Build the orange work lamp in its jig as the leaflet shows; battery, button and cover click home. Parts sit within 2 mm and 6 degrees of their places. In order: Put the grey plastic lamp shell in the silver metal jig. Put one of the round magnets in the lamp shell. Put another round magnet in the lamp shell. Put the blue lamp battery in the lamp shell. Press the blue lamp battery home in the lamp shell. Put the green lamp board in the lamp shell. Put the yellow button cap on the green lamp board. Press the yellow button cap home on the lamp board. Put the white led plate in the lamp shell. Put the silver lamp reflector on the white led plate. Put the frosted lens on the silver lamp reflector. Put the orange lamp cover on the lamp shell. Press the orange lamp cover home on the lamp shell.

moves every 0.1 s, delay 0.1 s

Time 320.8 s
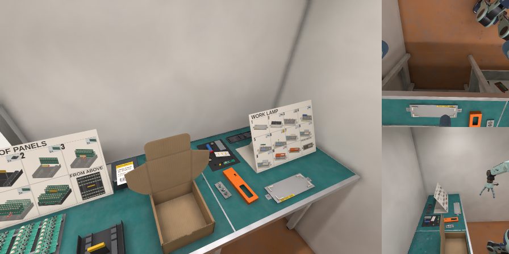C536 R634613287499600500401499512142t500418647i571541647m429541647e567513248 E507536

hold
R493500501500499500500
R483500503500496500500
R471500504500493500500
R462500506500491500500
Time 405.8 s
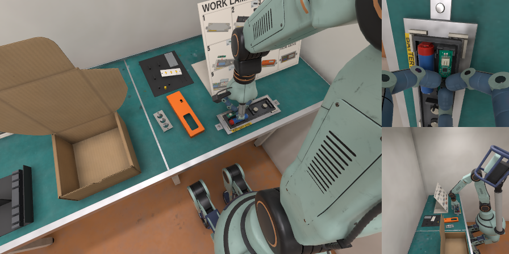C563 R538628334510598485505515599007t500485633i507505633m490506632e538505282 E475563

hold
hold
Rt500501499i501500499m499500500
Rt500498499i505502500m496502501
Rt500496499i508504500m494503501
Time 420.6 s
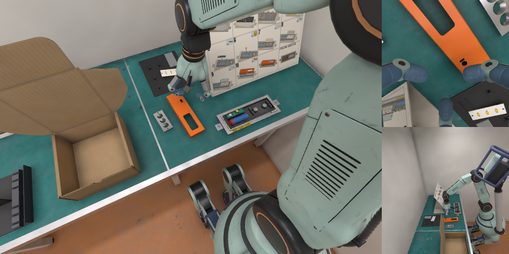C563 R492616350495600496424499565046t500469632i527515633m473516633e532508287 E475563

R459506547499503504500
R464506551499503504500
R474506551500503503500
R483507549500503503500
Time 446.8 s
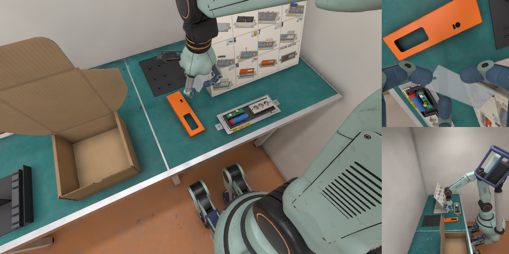C563 R508605339501600502551498586037t500475632i524513633m476513633e542501268 E475563

R561513485499524499500
R560517495499523499500
R559520504500521499500
R554521508500519498500
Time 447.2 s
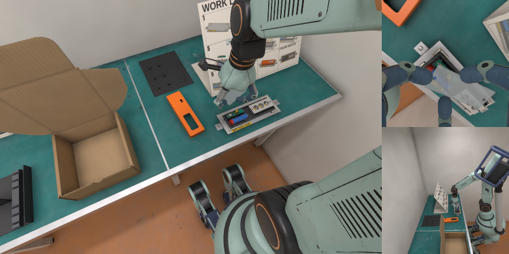C563 R533611334500600500578499563037t500475632i524513633m476513633e540501263 E475563

R547521509500517498500
R536520507500513498500
R526519505500509498500
R516518504500505499500
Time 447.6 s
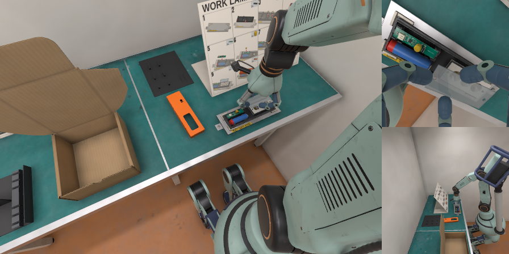C563 R552621337502600500590499543037t500475632i524513633m476513633e539502272 E475563

R508517503
R503510501
hold
hold
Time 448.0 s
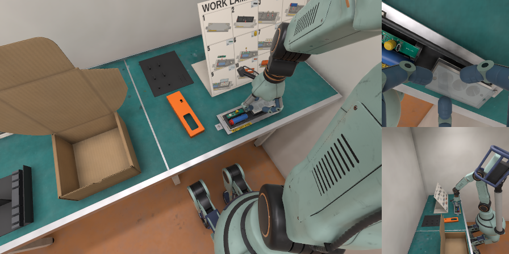C563 R555626338502600499591499541037t500475632i524513633m476513633e540503276 E475563

hold
R500502500501501499500
R500504500
R500504500
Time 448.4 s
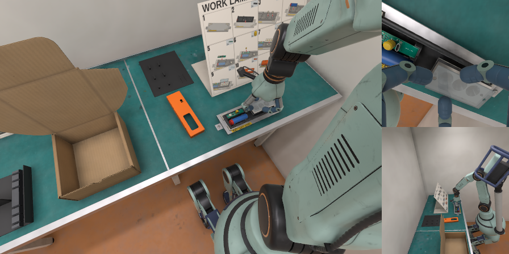C563 R555626338503600500591497540037t500475632i524513633m476513633e540503277 E475563

R500504500
hold
hold
hold
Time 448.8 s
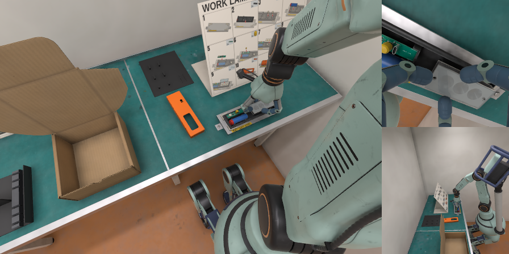C563 R555627338503600500591497540037t500475632i524513633m476513633e540504277 E475563

Rt500499500i498500499m502499499
Rt500497500i500501499m500501499
Rt500495501i502502500m498502500
Rt500495501i503502500m497502500
hold
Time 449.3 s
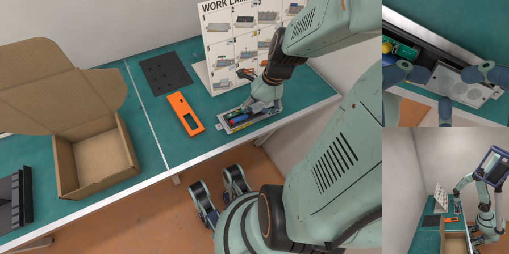C563 R555627338503600501591497540043t500470633i526515632m474515632e540504277 E475563

hold
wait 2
R500497500
R500492500
R500487500
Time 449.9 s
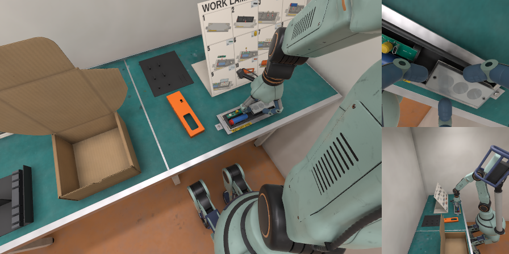C563 R555626338503600501591497541046t500469633i527515632m473515633e540503276 E475563

R500482499
R500482499
R500485500
R500490501
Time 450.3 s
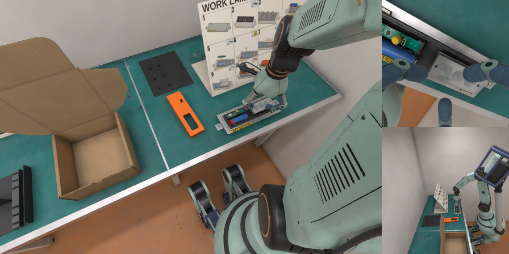C563 R555619338503600501591497541046t500469633i527515632m473515633e539502271 E475563

hold
hold
hold
R493495498t500496506i511506514m489507514
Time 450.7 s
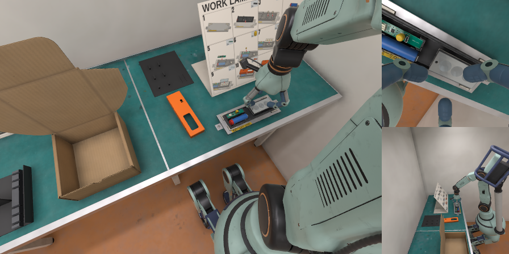C563 R554617338503600500591497540047t500469633i528516633m473515633e539502270 E475563

R484490496500499500500t500481513i516509512m484510512
R470493492t500478512i516509510m484509510
R458499489500498501500i510506503m490506503
R452502489499498502500
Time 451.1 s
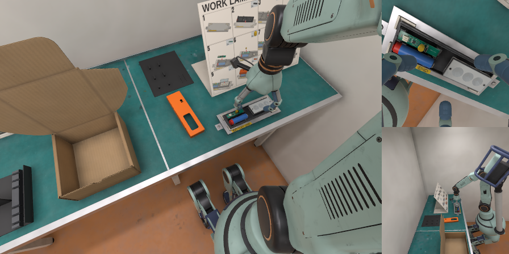C563 R542615335503600501591497542087t500448647i544525646m456525646e540501264 E475563

R451503491499498502500
R450505495500498502500
R448505499500497502500
R448505504499497502500
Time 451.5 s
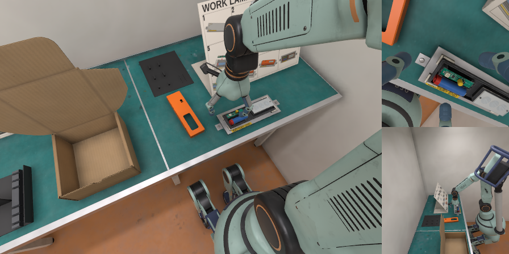C563 R521616332502600500589498546091t500446646i546527646m454527646e542501267 E475563

R451505507499498502500
R455506509
R460507509500498502500
R469510508
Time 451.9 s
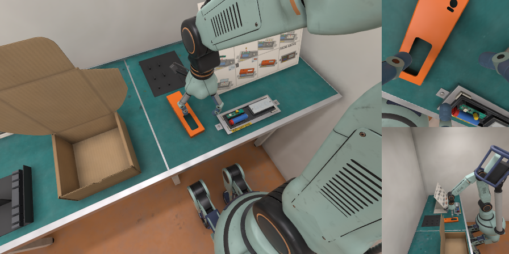C563 R501619336501600500588499548091t500446646i546527646m454527646e537504277 E475563

R478512506500499502500
R488513503
R495513501
R498508500
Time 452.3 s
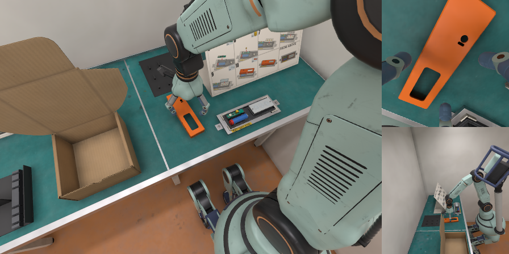C563 R495624337500600499587500549091t500446646i546527646m454527646e533506283 E475563

hold
R500500500
hold
R500501500
R500507500
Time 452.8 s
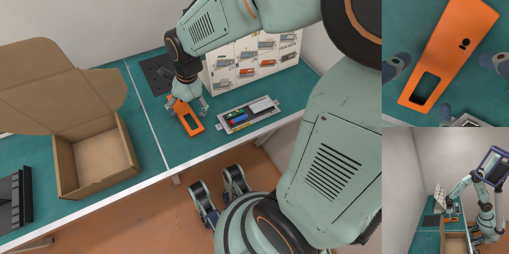C563 R495625337499600500587501549091t500446646i546527646m454527646e533506283 E475563

R500512500
R500514500
R500512500
R500507500
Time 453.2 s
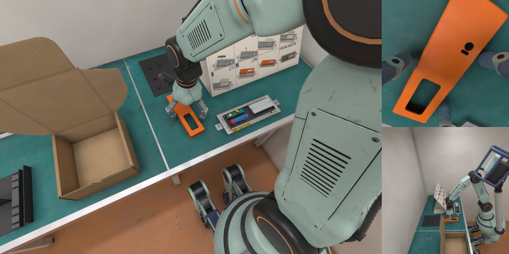C563 R495631337500600500587501549091t500446646i546527646m454527646e531508286 E475563

hold
hold
Rt500506500i494497500m505497500
Rt500502500i498499500m502499500
Rt500505500i493496500m507496500
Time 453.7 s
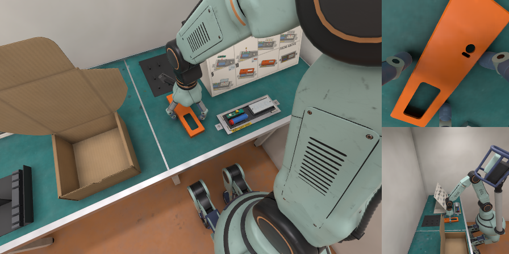C563 R495631337499600500587501549085t500449646i543525646m456525646e531508286 E475563

Rt500505500m505497500
hold
Rt500505500i496498499m504498499
Rt500502500i497498500m503498500
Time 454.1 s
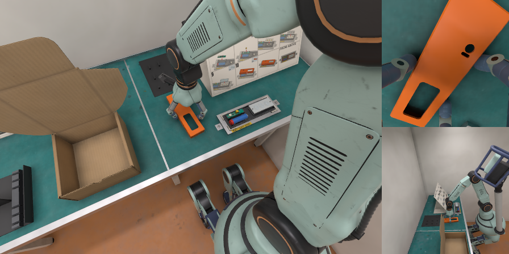C563 R495631337499600500587501549075t500453647i539523646m461523646e531508286 E475563

Rt500505499i493496499m507496499
Rt500507499i492495499m508495499
Rt500509499i491494499m508494499
Rt500509499i494494499
Ri496494499
Rt500508499m504494499
hold
R500497500
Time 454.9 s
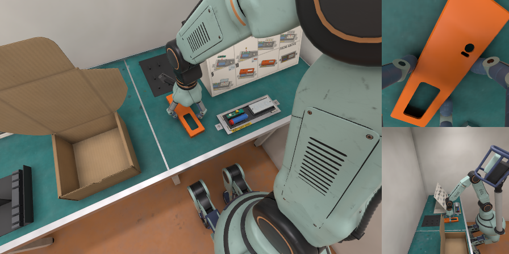C563 R495631337499600500587501549069t500454646i535521646m465522646e531508286 E475563

R500494500i497494499m504493499
R500490500
R500487500
R500486500
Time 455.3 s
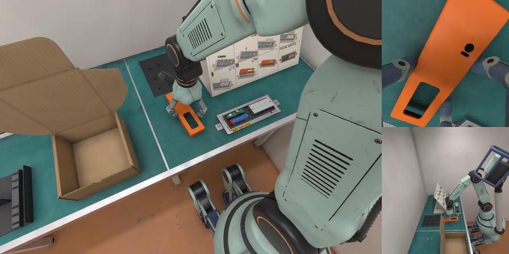C563 R495627337499600500587501549069t500454647i535521646m465521646e532507284 E475563

R500488500i498494499m503493499
R500493500
hold
hold
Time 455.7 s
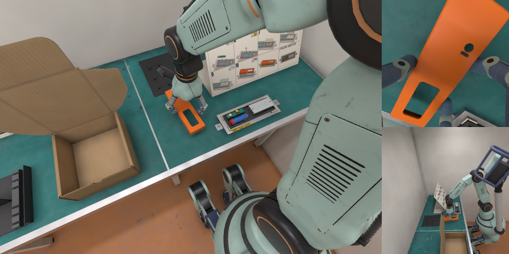C563 R495624337499600500587501549069t500453647i535521646m465521646e533506282 E475563

hold
R505493500499496500500
R513486500500490500500
R527486500500480500500
R540489501500469499500
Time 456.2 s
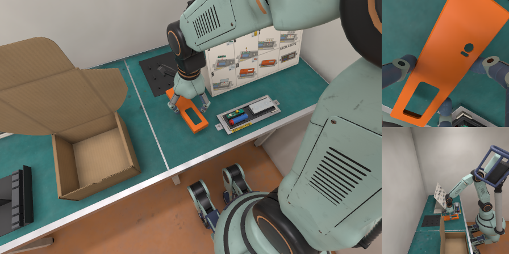C563 R499620337499600500581501558069t500453647i535521646m465521646e537504278 E475563

R548492502500462499500
R551495501500459499500
R553495502500458499500
R552495502500459499500
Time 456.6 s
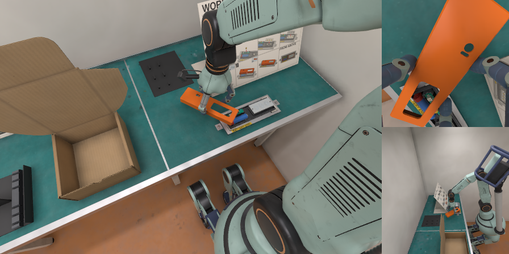C563 R522617338499600499529501596069t500453647i535521646m465521646e540502271 E475563

R551497501500460499500
R548498501500462499500i499494500m502493499
R541501501500468499500
R532505501500475499500
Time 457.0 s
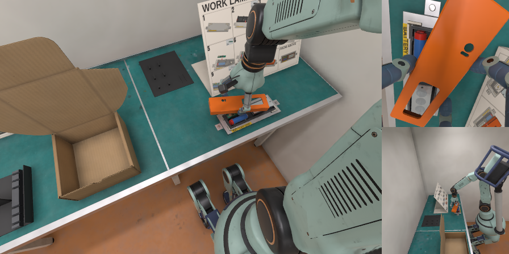C563 R542616339498600499474500597070t500453647i535521646m465521646e540502269 E475563

R520510501500484499500
R510512501500492499500
R504508501
R501503500500499499500
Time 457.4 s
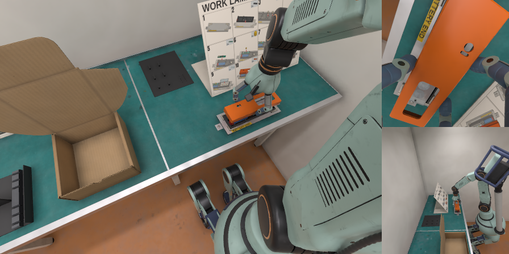C563 R548620339499600499459500591070t500453647i535520646m465520646e540502272 E475563

hold
hold
R500504500
R500508500499500500500
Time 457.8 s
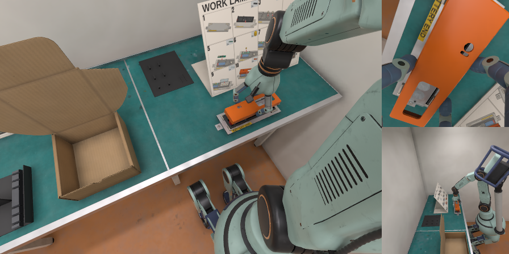C563 R548620339500600499459501591070t500453647i535520646m465520646e540502273 E475563

R500510500
R500510500
R500510499500500501500
R500509500
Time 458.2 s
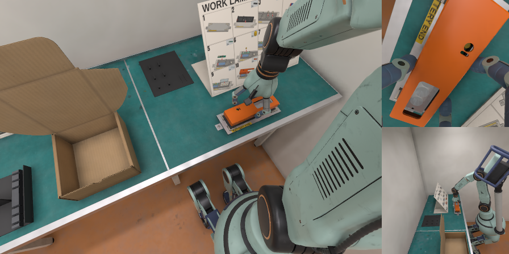C563 R548624339499600498459501591070t500453647i535520646m465520646e540503277 E475563

hold
R500501500
hold
hold
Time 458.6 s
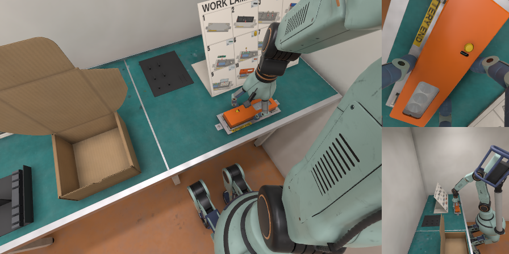C563 R548626339499600498459501591070t500453647i535520646m465520646e540504278 E475563

Rt500507499i499495499m502495499
Rt500502500i500498500m501498500
Rt500499500i501501500m499501500
Rt500497500i503502500m497502500
Rt500496500i505502501m495502501
hold
Rt500499500i504502500m495502500
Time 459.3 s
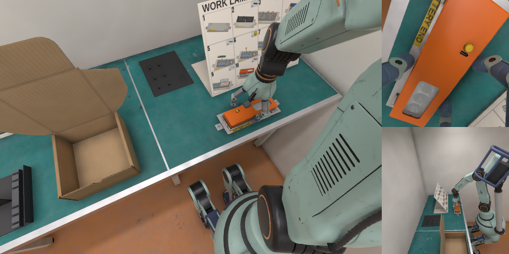C563 R548626339499600498459501591079t500448647i539522647m461523647e540504277 E475563

Ri504502500m496502500
Rt500501500m497502500
Ri503502500
Rm499501500
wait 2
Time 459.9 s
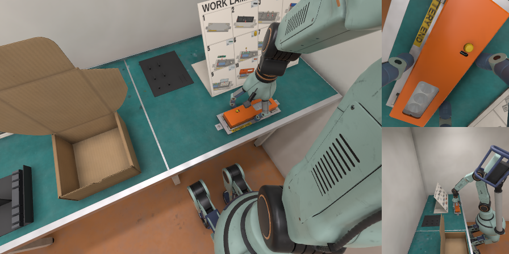C563 R548626339499600498459501591085t500449647i544525647m457525647e540504277 E475563

R500492500
R500485499t500506500i495497500m505497500
R501488495501500499500t500512494i490494493m510494493
R501496492t500512493i490494493m510494492
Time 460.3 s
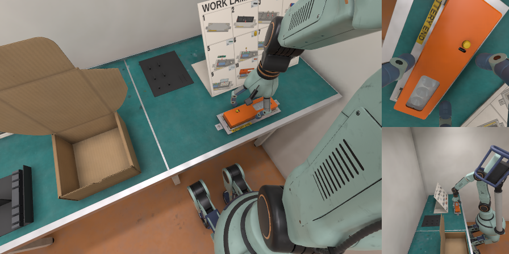C563 R548622338499600499459501591074t500455645i539522646m461522645e540503273 E475563

R500499495t500511490i489494487m511494487
Rt500512491i490494491m510494491
R500501499t500511496i493496499m506496499
Rt500497502i498499498m502499498
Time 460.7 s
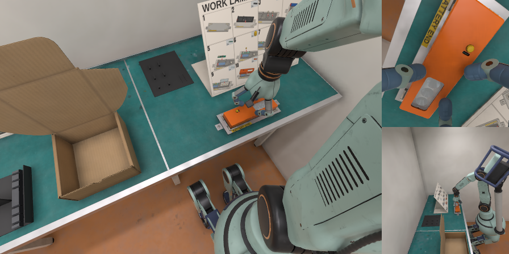C563 R548622336500600499459501591043t500472635i526515636m474515635e539502272 E475563

R500502500t500501499i499499498m502499499
Rt500497497i500500497m500500498
R500503500t500503496i499499499m501499499
R500504500t500502498
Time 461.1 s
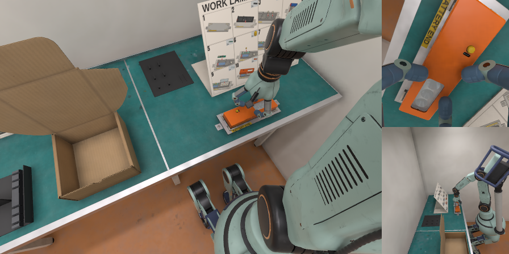C563 R548623336500600499459501591043t500470633i525514633m475514633e540502273 E475563

R500504500t500505498i491495495m510495495
R500503500t500502500i499500500m501500500
R500503500
R500504500
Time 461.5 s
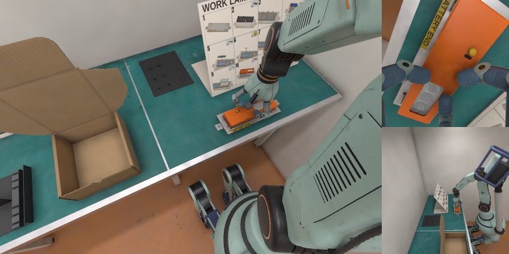C563 R548624336500600499459501591036t500472633i522513632m478513632e540503274 E475563

R500504500
R500504500
R500505500
R500506500m499500500
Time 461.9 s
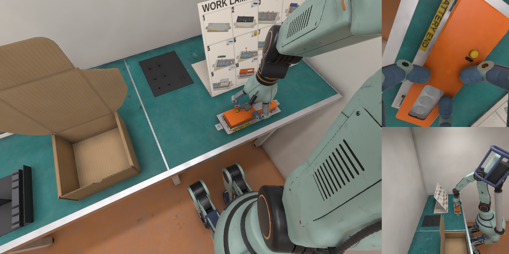C563 R548626336500600499459501591039t500472633i524514632m477514632e540503275 E475563

R500508500
R500510500
R500512500i501500501
R500513500i501500502
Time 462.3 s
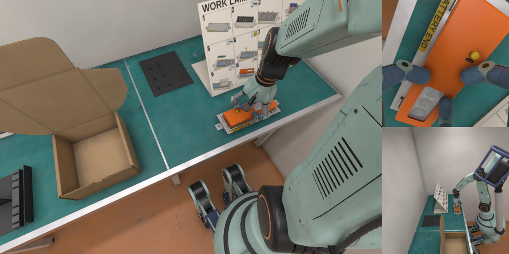C563 R548627337500600499459501591039t500472631i524514631m476514631e540503276 E475563

R500513500t500501501i499499501m501499501
Rt500504500i495497499m505497499
Rt500508499i490494497m510494497
Rt500511498i487492495m513492495
Ri490494497m509494497
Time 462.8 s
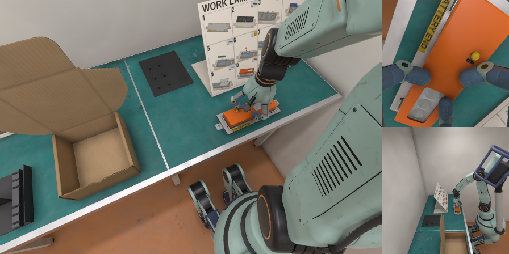C563 R548628337500600499459501591028t500476628i519511628m482511628e540503277 E475563

Rt500502503i497498501m502499501
R499507501t500498504i502502504m497502504
R499501501t500494505i506504505m494504505
R499495500t500489507i512507507m488507507
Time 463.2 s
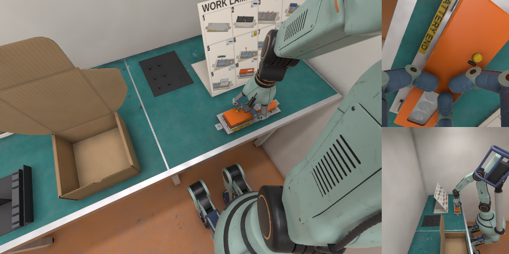C563 R548628336500600499459501591015t500482626i512507626m487507626e540503277 E475563

R499488499t500486507i515509507m485509507
R500481500t500494503i508505503m492505503
R500473500t500494505i513508511m487508511
R500467500t500491510i511506511m490506511
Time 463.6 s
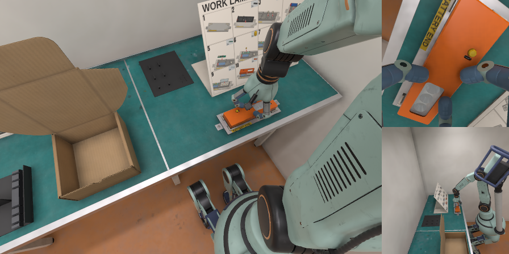C563 R548621336500600499459501591043t500470633i525515633m474515633e539502270 E475563

R500466499t500489510m491505509
R500467500
R500474500t500495503i501501501
R501483500t500498501
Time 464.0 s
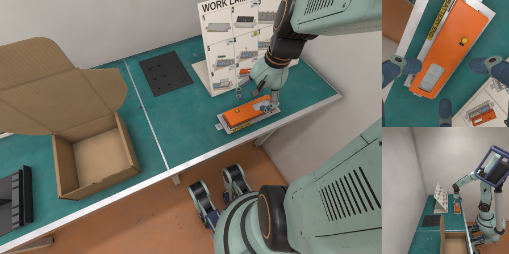C563 R548607336499600499459500591067t500459644i536521644m464521644e539501261 E475563

R501492500t500500499
Rt500501499
hold
hold
